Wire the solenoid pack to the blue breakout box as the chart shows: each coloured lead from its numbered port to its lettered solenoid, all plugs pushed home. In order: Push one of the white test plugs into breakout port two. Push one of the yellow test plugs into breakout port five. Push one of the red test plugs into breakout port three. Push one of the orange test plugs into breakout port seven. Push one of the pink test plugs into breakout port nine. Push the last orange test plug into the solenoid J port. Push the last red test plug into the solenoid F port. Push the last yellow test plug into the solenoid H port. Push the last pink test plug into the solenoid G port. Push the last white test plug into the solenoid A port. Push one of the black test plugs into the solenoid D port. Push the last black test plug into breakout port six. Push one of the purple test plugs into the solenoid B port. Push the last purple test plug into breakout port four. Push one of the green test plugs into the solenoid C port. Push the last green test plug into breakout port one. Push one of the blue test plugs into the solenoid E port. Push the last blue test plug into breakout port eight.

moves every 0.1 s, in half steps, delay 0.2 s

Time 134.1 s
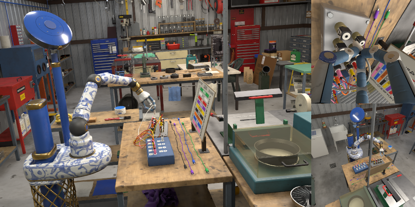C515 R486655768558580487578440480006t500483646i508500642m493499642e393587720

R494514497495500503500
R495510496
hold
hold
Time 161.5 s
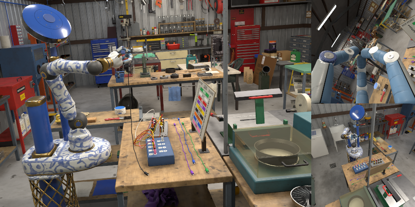C515 R460542659559489580506599509005t500482647i507500642m493500642e350555646

R501578580481478511500
R501582577482480510500
R500582575484480509500
R498582572483478507500
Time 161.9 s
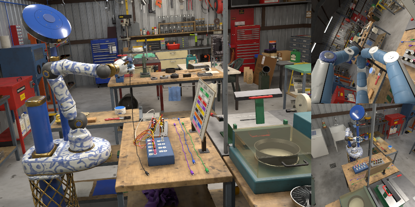C515 R460562679545506589498600495005t500482647i507500642m493500642e353554647

R498586570483478507500
R498586570483480507500
R495588569482480505500
R494588567482478505500
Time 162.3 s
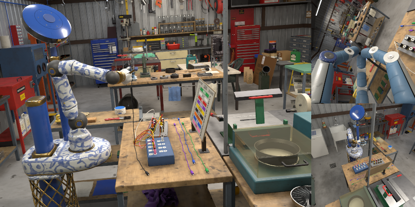C515 R459582695530519594494598482005t500482647i507500642m493500642e361552649

R493588566484480504500
R491588567483482502500
R490588565483484502500
R488588566483486502500
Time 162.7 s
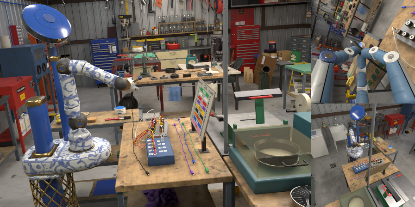C515 R457599709516529594495596471005t500482647i507500642m493500642e370550653

R490588565485488502500
R489590563485490502500
R489590563484492500500
R487590564484492500500
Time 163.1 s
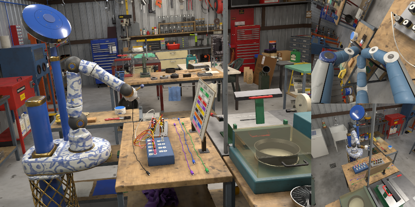C515 R455620723506540591497591460005t500482647i507500642m493500642e381550659

R487590564484492500500
R489592563484492500500
R489594563486494499500
R491594562487496498500e546528566
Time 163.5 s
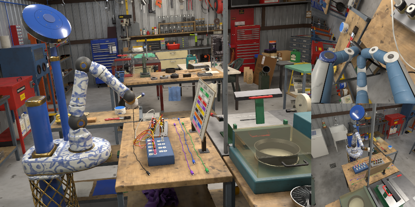C515 R451643739498552585501585448005t500482647i507500642m493500642e395553672

R490594560488498500500e544534572
R489594559488498500500
R491588550490500499500
R495580544492500498500
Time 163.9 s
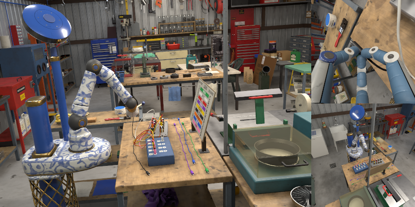C515 R448665753495560580503580440005t500482647i507500642m493500642e406561687

R495570537492500498500
R499562530492502498500
R499552523495502498500
R501542518496502500500
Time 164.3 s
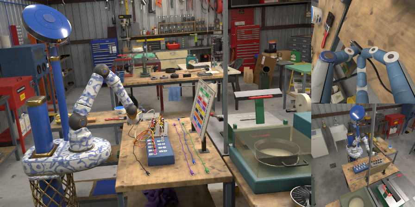C515 R447682761495565576504576435005t500482647i507500642m493500642e413569698

R501534511497502499500
R500524509
hold
R500502500
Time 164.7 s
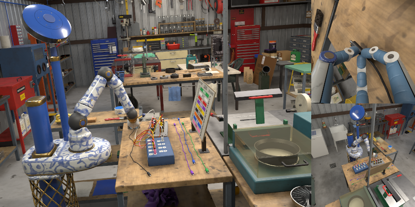C515 R447690764496567574503574433005t500482647i507500642m493500642e416575703

hold
hold
hold
Ri506508504m495508503
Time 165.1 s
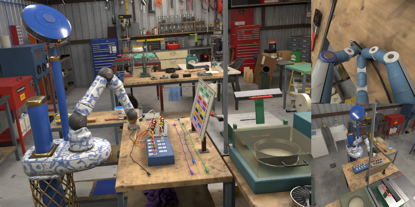C515 R447690764496567574503574433005t500482647i507500642m493500642e416575703

Ri510510505m489511505
Ri511512506m488512506
Ri506506503m492506504
R500500500i501502501m498501501
Ri500501500
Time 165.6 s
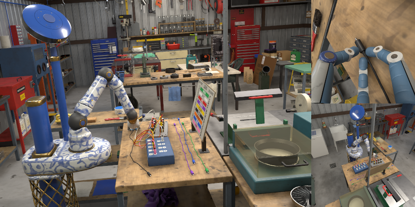C515 R447690764496567574503575433018t500483647i515508647m486509647e416575703

hold
hold
hold
hold
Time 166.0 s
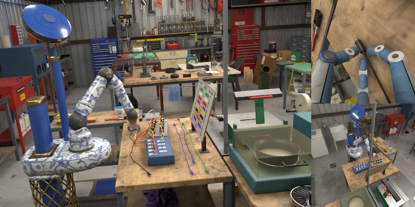C515 R447690764496567574503574433018t500483647i515508647m485508647e416575703

Ri500501500
hold
Rm500501500
hold
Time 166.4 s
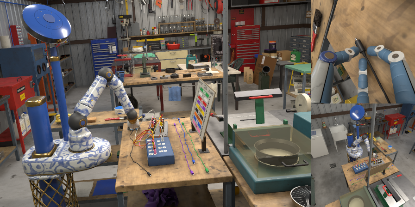C515 R447690764496567574503574433018t500483647i515508647m485508647e416575703

R500500504
R498500508
R497502511
R499506510
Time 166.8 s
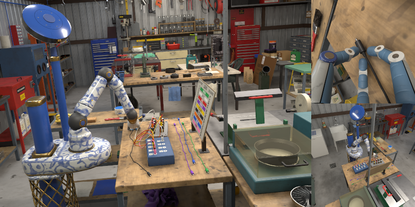C515 R447690765496567574503574433018t500483647i515508646m485509646e416575703

R499508507
R500510504
Ri501504501
Rm499505502
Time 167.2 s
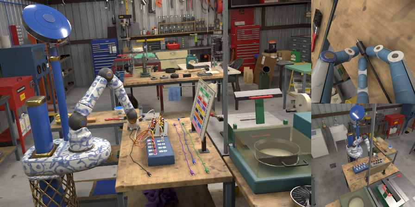C515 R447691766496567574503574433015t500483647i514506645m486506645e416576704

Ri501506502m498506502
Ri501507502
Ri491498500m509498500
Ri483493490m517493490
Ri484494490
Ri489498493m511498493
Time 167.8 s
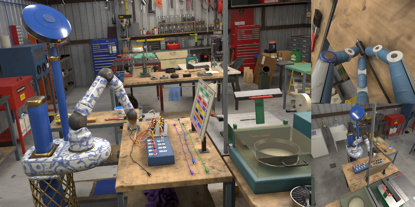C515 R446691766496567574503574433011t500483647i512504646m489504646e416576704

Ri490500496m510501496
Rm509501496
Rt500499500i490500496m509501496
hold
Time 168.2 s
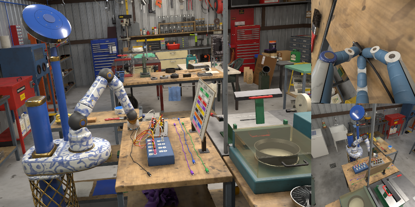C515 R447692767496567574503574433007t500483646i509502644m492502643e416576705

hold
hold
Ri483494489m517493489
Ri482494488m517494488
hold
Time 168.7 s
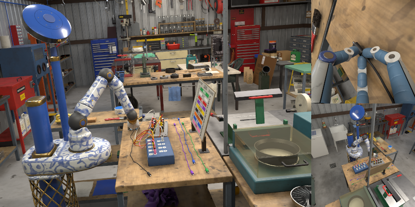C515 R447692767496567574503574433008t500482647i509502644m492502643e416576705

Rm517497490
Ri483497490
hold
hold
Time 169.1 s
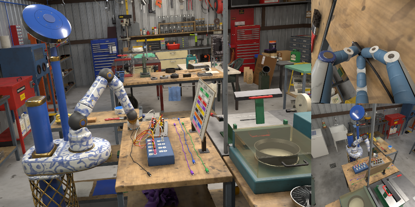C515 R447692767496567574503574433008t500481647i509500643m492500642e416576705

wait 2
R500484500493494488500
R500466500487488473500
R502452499482484464500
R505442497475480459500
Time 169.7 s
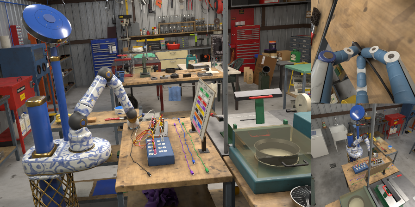C515 R447688767500570571514570430007t500481647i509500643m492500642e412572703

R511432494469476453500
R517422493465472449500e425454468
R527416492463470450500e422464479
R536414491461468451500e424478491
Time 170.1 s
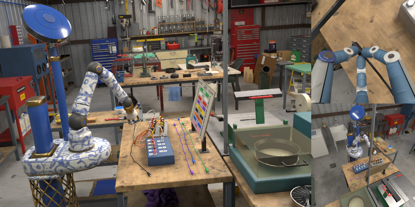C515 R449674765514582556547544424007t500481647i509500643m492500642e397562697

R544412485458468453500e425490505
R553412480457468455500e427500522
R562416475453468457500e435514540
R567418472448470460500e443526554
